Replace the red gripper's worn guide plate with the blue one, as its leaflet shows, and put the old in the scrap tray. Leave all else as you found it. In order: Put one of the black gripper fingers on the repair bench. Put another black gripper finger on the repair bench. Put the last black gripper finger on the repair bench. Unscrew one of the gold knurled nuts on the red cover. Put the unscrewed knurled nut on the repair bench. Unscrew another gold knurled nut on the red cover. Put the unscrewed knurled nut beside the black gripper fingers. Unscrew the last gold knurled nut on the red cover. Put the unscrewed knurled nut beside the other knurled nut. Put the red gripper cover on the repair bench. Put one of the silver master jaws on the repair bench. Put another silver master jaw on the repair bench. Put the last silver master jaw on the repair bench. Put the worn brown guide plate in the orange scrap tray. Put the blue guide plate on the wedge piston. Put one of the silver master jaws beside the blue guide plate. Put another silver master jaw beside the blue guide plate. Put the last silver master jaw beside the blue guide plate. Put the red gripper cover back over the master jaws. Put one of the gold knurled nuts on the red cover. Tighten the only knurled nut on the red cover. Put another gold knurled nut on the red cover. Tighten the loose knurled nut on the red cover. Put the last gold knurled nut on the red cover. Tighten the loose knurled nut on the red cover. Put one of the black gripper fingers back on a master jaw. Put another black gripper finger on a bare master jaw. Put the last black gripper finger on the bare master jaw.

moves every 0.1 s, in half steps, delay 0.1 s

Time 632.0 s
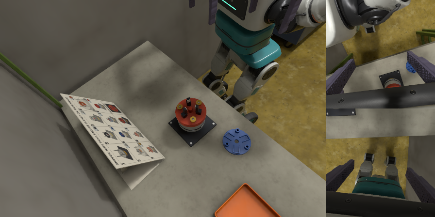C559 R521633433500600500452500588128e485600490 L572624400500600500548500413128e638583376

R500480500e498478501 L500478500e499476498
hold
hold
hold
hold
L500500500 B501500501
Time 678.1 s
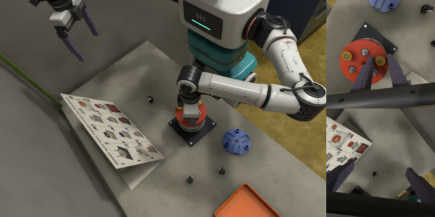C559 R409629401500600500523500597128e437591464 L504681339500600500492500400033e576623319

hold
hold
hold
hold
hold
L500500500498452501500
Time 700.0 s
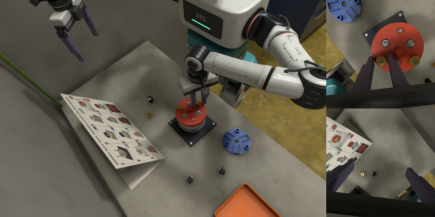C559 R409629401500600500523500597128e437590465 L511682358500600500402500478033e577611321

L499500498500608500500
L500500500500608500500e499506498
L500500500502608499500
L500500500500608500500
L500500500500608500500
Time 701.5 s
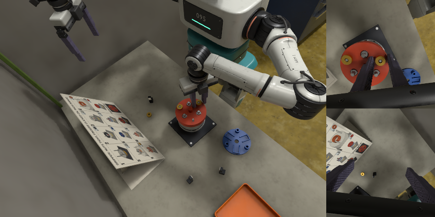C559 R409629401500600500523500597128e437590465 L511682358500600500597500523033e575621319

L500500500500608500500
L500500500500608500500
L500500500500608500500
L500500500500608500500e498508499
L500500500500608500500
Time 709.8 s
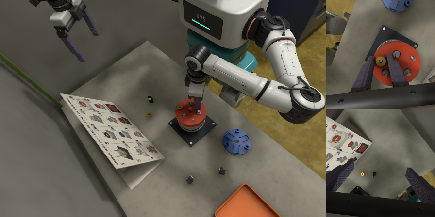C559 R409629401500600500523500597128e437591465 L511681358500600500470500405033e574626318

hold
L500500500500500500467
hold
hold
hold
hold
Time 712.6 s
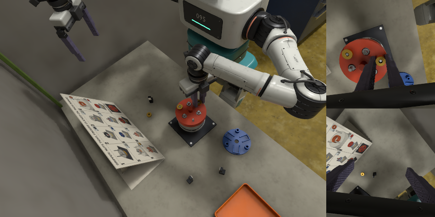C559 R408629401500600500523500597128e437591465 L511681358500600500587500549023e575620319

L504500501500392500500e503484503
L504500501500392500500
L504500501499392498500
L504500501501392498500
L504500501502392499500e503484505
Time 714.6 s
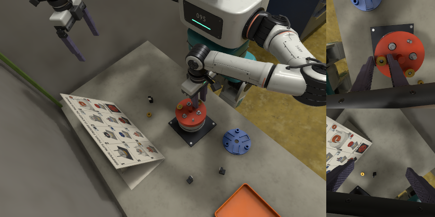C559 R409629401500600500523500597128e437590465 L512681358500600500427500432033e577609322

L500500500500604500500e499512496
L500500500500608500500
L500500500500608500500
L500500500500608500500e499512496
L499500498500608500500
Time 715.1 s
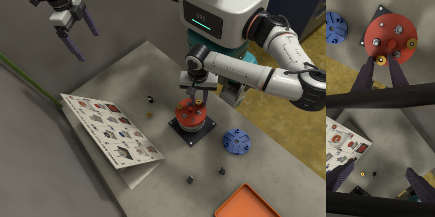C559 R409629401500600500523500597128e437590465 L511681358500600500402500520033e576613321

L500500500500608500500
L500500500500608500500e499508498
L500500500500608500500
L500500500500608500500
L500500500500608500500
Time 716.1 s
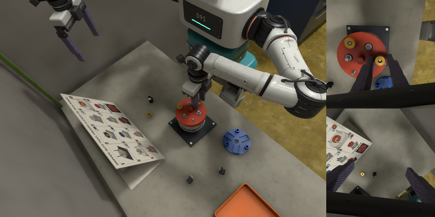C559 R409629401500600500523500597128e437590465 L511681358500600500573500569033e575619319

L500500500500608500500
L500500500500608500500
L500502500500608500500e499508498
L500500500500608500500
L500500500500608500500
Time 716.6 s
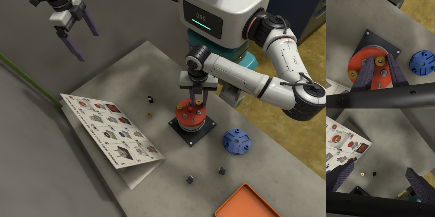C559 R409629401500600500523500597128e437590465 L511681358500600500596500472033e575622319

L500500500500608500500e499508498
L500500500500608500500
L500500500500608500500
L500500500500608500500e496504501
L500500500500608500500
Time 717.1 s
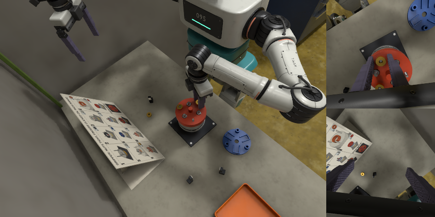C559 R409629401500600500523500597128e437590465 L511681358500600500534500406033e574625318

L500500500500600500500
L500500500500562500500
hold
L500500500498502501500
L500500500498500501467
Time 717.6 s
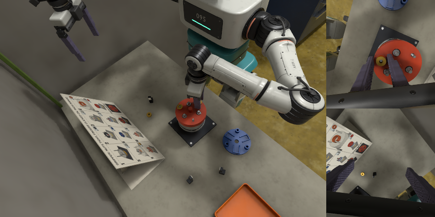C559 R409629401500600500523500597128e437590465 L511681358500600500466500406033e574627318

L500500500500500500500
hold
hold
hold
hold
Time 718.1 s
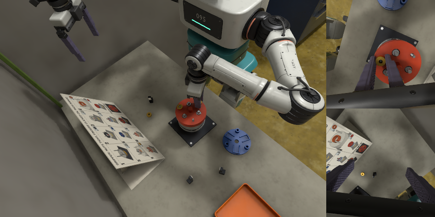C559 R409629401500600500523500597128e437590465 L511681358500600500466500406023e574626318

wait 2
L501500502500454500500
L501500502500408500500e502486501
L501500502500392500500
L501500502500392500500
L501500502500392500500
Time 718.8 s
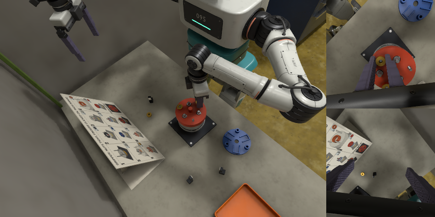C559 R409629401500600500523500597128e437590465 L511681358500600500521500402023e574625318

L500498500500392500500
L500498500500392500500e504486501
L500498500500392500500
L502498499500392500500
L502498499500392500500
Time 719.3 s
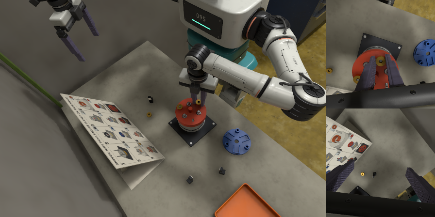C559 R408629401500600500523500597128e437590465 L511681358500600500595500468023e575622319

L502498499500392500500e503484503
L502498499500392500500
L502498499500390500500
L504498499500392500500
L504496499500392500500e505486503
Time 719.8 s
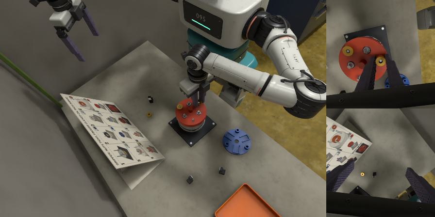C559 R408629401500600500523500597128e437590465 L511681358500600500575500566023e575619319

L504496501499392498500
L504496501499392498500
L504496501500392500500e505486503
L504496501500392500500
L504496501499392498500
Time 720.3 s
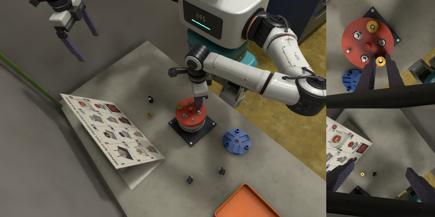C559 R408629401500600500523500597128e437590465 L511681358500600500491500600023e576616320

L505496503499392498500e501482504
L505496503502392499500
L505496503502392499500
L503494503499392498500e501482504
L503496503499392498500
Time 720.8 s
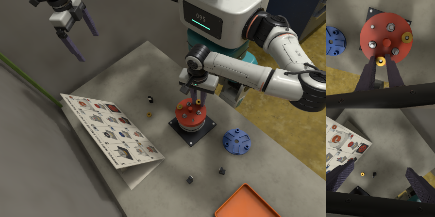C559 R408629401500600500523500597128e437590465 L511681358499600500406499533023e577613320

L502498501502392499500
L502500501502392499500e503484505
L502500501500400500500
L501498502500438500500
hold
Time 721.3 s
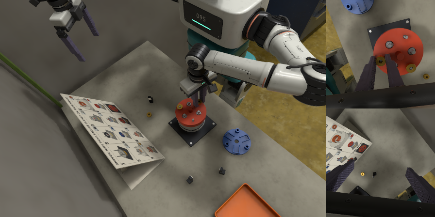C559 R409629401500600500523500597128e437590465 L511680358500600500422500437023e577608322

hold
L501500502500500500500
hold
hold
L501488502
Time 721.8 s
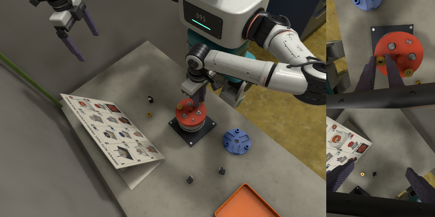C559 R409629401500600500523500597128e437590465 L511680358500600500429500430023e577608322

L500476500500504500500
L501472487500514500500
L497476468499530498500
L494488438500550500500
L493502413500566500500
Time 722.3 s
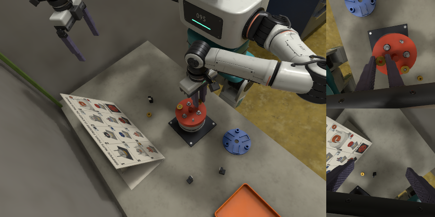C559 R409629402500600500523500597128e437590465 L511674353500600500418500443023e579608322

L494514400500576500500
L493522398498580501500e517526493
L492530401498580501500e511522495
L490538403498580501500e505524495
L493546405499580502500e498526494
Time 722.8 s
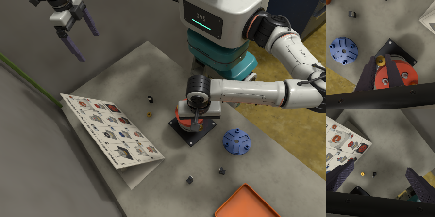C559 R409629402500600500523500597128e437590465 L509680326501600501401501513023e584616320

L494552408499580502500
L494560415497582503500
L492570423497582503500
L493580436498580501500
L495586450498576501500
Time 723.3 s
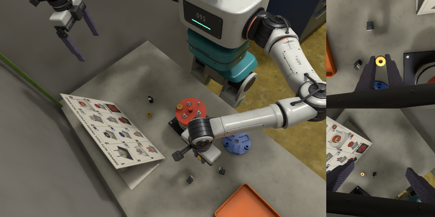C559 R409629401500600500523500597128e437590465 L508697303500600501438499579023e582624318

L496578470499564502500
L496564486499548502500
L497544497498526501500
L498528501498508501500
hold
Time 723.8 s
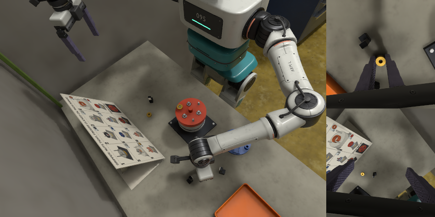C559 R409629401500600500523500597128e437590465 L508714297501600500478500598023e578632318

hold
L500500500
hold
L500500500500500500515
L500500500500500500510
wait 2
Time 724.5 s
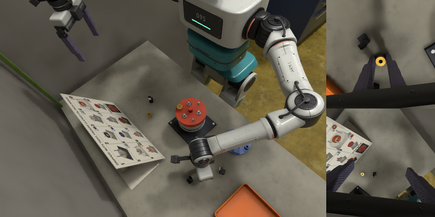C559 R409629401500600500523500597128e437590465 L508715297500600500478500598038e578632318

hold
hold
L500498500
L500484500e498484501
L500466500500506500500e504480501
L497448505500538500500
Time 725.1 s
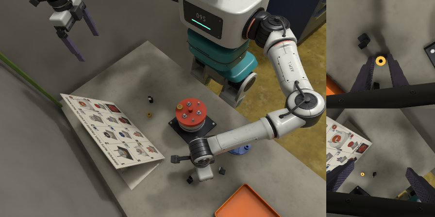C559 R409629401500600500523500597128e437590465 L508714297500600500478500598033e578631318

L497440511500572500500
L495438520500586500500
L493440529502588499500
L490444538502590499500
L489450544500590500500e492478502
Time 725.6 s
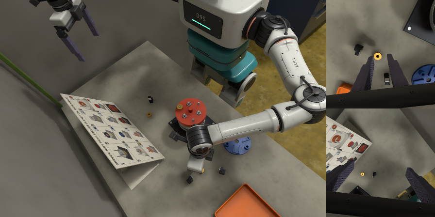C559 R409629401500600500523500597128e437590465 L507698301500600500540500592033e580626318

L488456547500588500500e490478503
L487458551499588498500e490482503
L485462554499590498500e484486502
L485464554502590499500e484486502
L486468556502590499500
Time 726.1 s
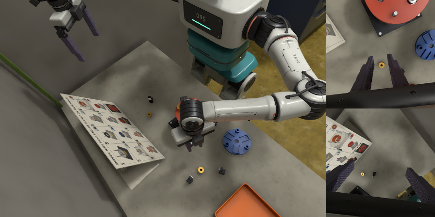C559 R409629401500600500523500597128e437590465 L503685315500600499596500529033e578621319

L485470558502590499500
L483474560500588500500
L483476560500588500500
L483478560501590498500
L484482562501590498500e469486506
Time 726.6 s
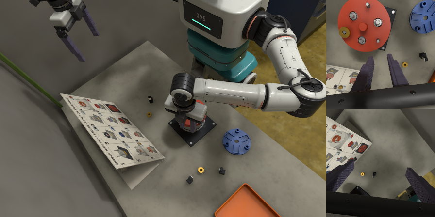C559 R409629401500600500523500597128e437590465 L499678329500600499588500453033e572618319

L484486564500588500500
L484490562500588500500
L482500563502590499500
L483510560502586499500
L489526542500568500500e474508505
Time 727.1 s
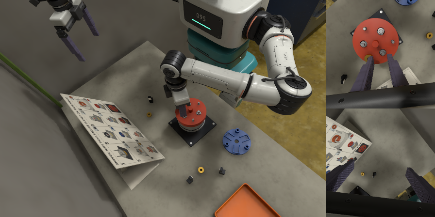C559 R409629401500600500523500597128e437590465 L493674348500600500513500401033e562617321

L494538522500548500500
L498534509502524501500
L501526502502506501467
L500514500500500500500
hold
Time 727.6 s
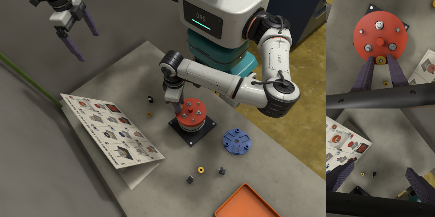C559 R409629401500600500523500597128e437590465 L491682355500600500474500403033e559620321

hold
hold
hold
L501500502500454500500
L501500502500408500500
L500500500500392500500e502488501
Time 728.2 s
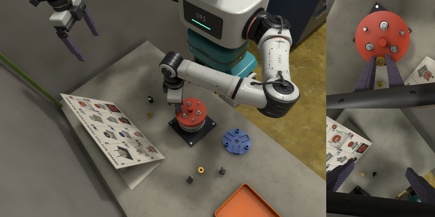C559 R409629401500600500523500597128e437590465 L491682355500600500498500400023e558620321

L500500500500390500500
L500500500500392500500
L500500500500392500500
L500500500500392500500e503484503
L500500500500392500500
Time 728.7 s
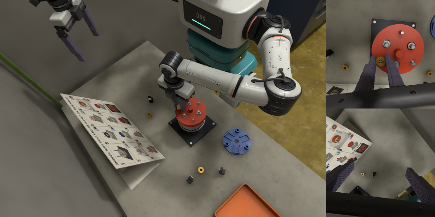C559 R409629401500600500523500597128e437590465 L491682355500600500585500448023e559618322

L500500500500392500500
L500500500500392500500
L502500499500392500500e501484504
L502500499500392500500
L502500499500392500500
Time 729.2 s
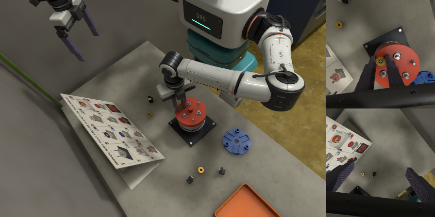C559 R409629401500600500523500597128e437590465 L491682355500600500588500547023e559614323

L502500499500392500500
L502500499499392498500e500480506
L502500499499392498500
L502500499500392500500
L502500501500392500500
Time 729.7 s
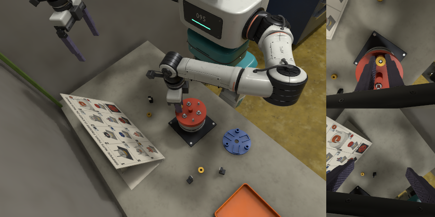C559 R408629402500600500523500597128e437590465 L491682355500600500504500600023e560610324

L502500501499392498500e500480506
L502500501499392498500
L502500501500392500500
L502500501500392500500
L502500501499392498500e499478511
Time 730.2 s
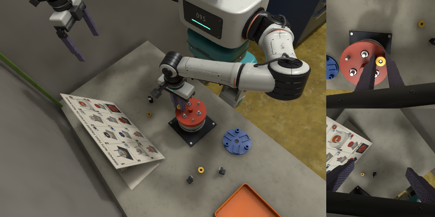C559 R408629401500600500523500597128e437590465 L491682354500600500416500554023e560605325

L502500501499392498500
L502500501500392500500
L501500502500392500500
L501500502500392500500e497476513
L501500502500398500514
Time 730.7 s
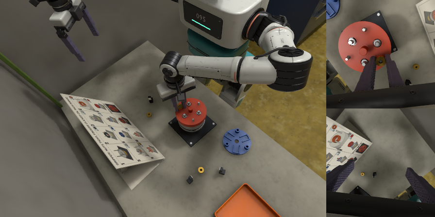C559 R409629401500600500523500597128e437590465 L491682354500600500411500454023e560600328

L501500502500438500510
L501500502500480500500
hold
hold
hold
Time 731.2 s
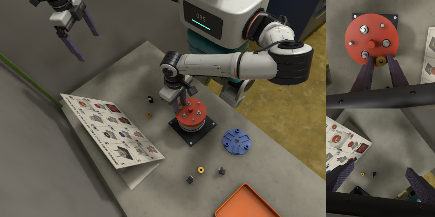C559 R409629401500600500523500597128e437591465 L492682355500600500435500424033e560597329

L499500498500508500500
L499500498500546500500
L500500500500588500500
L500500500500604500500
L500500500500608500500e500516492
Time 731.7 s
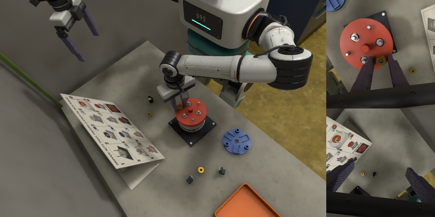C559 R409629401500600500523500597128e437591465 L491682355500600500408500461033e560599328

L499500498500608500500
L500500500500608500500
L500500500500608500500
L500500500500608500500
L500500500500608500500e499510496
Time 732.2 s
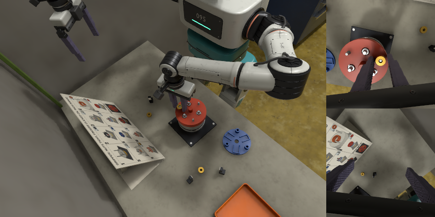C559 R409629401500600500523500597128e437590465 L491682355500600500420500559033e560605325

L500500500500608500500
L500500500500608500500
L500500500500608500500
L500500500500608500500
L500500500500608500500
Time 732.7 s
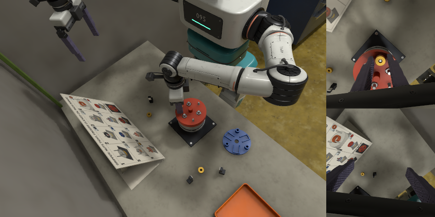C559 R409629401500600500523500597128e437590465 L491682355500600500511500599033e560609324

L500500500500608500500e501512496
L500500500500608500500
L500500500500608500500
L500502500499608498500e496508499
L500500500499608498500
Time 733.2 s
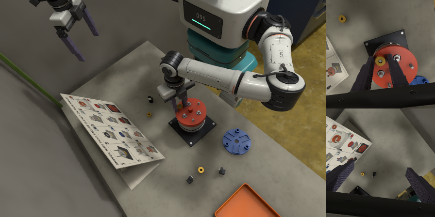C559 R409629401500600500523500597128e437590465 L492682355500600500591500541033e560614322

L500500500500608500500
L500500500502608499500
L500500500500608500500
L500500500500608500500e499508498
L502502499500608500500
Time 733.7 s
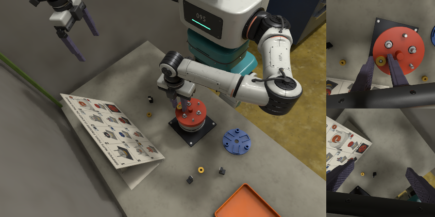C559 R409629401500600500523500597128e437590465 L491682355500600500581500442033e559618322

L500500500500606500500
L500500500500608500500e496504501
L498500501500608500500
L500498500500600500500
L500500500500562500500
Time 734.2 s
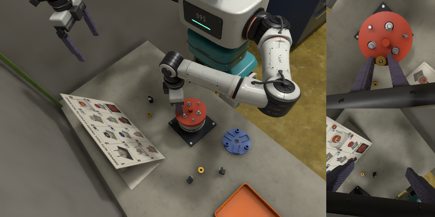C559 R408629402500600500523500597128e437590465 L491682355500600500492500400033e559620321

hold
L500500500498502501500
L500500500498500501467
L500500500500500500500
hold
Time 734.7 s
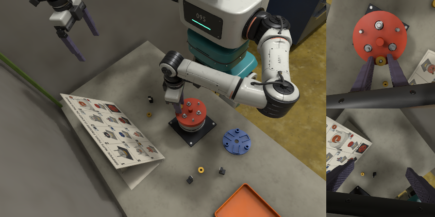C559 R409629401500600500523500597128e437590465 L491682355500600500474500403033e558621321

hold
hold
hold
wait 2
L501500502500454500500
L501500502500408500500
